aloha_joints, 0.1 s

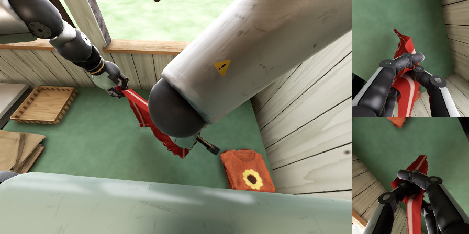R joints 141 -3 -106 138 -58 19 79, 316 -22 385, 26 -17 -95, -81 50 -31, 0, tips 0 8 139, 23 -11 140, 0 18 151, -23 -13 140. L joints 130 59 -122 126 -65 7 -56, 493 249 393, 27 -16 -95, 80 -51 31, 0, tips 0 -3 141, 23 13 139, 0 -15 150, -23 13 140. Torso joints 890. Base. Head 5 57. Camera 123 9 802, 54 4 -84, 8 -100 0
[2.267, 1.028, -2.135, 2.206, -1.142, 0.125, -0.978, 0.00, 0.000, -0.003, 0.141, 0.023, 0.013, 0.139, 0.000, -0.015, 0.150, -0.023, 0.013, 0.140, 2.461, -0.058, -1.856, 2.401, -1.017, 0.326, 1.371, 0.00, 0.000, 0.008, 0.139, 0.023, -0.011, 0.140, 0.000, 0.018, 0.151, -0.023, -0.013, 0.140, 0.890, 0.000, 0.000, 0.000, 0.079, 1.000]

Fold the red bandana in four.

[2.234, 1.013, -2.136, 2.197, -1.116, 0.119, -1.014, 0.00, 0.000, -0.020, 0.129, 0.023, 0.013, 0.139, 0.000, 0.014, 0.137, -0.023, 0.015, 0.138, 2.432, -0.073, -1.860, 2.403, -1.012, 0.319, 1.427, 0.00, 0.000, 0.020, 0.130, 0.023, -0.011, 0.139, 0.000, -0.013, 0.138, -0.023, -0.014, 0.140, 0.890, 0.000, 0.000, 0.000, 0.078, 0.998]
